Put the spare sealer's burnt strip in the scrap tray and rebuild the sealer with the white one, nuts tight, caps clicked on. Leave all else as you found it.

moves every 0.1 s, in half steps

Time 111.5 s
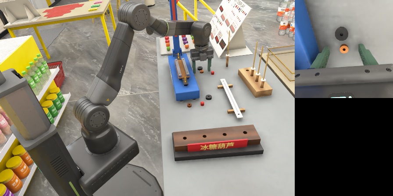C537 R549663513500600500600500502067e476565473

R490424493
R478408485
R464406475
R447416463
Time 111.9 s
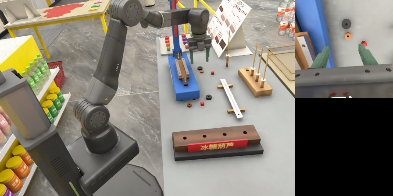C537 R545645510500600500600500502067e468557466

R434430453
R425450445
R418472441
R427498446
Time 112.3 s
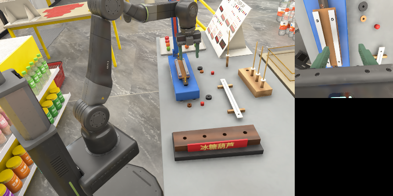C537 R530634498500600500600500503067e453545455

R446520461
R471538479
R488548492
R497548497
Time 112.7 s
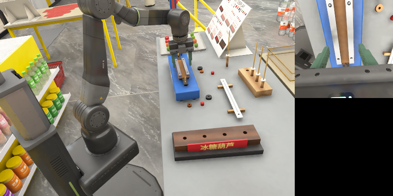C537 R522642493500600500600500502067e449543451

R500540500
R499524499
R499510499
hold
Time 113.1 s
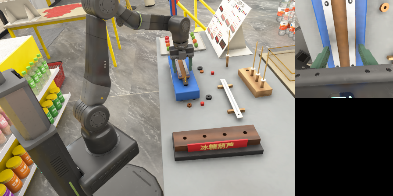C537 R522648493500600500600500502067e451544453

hold
hold
R499498499500500500460
R499498499500500500460
R499498499500500500460
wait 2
